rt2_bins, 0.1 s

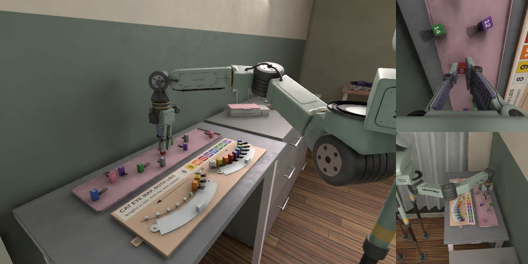R 797 2 30, 0 0 -100, -100 7 0, 14. Base. Camera 243 509 391, 56 -74 -38, -79 -61 1

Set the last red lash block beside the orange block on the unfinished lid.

0 128 128 132 128 128 128 237 128 128 128
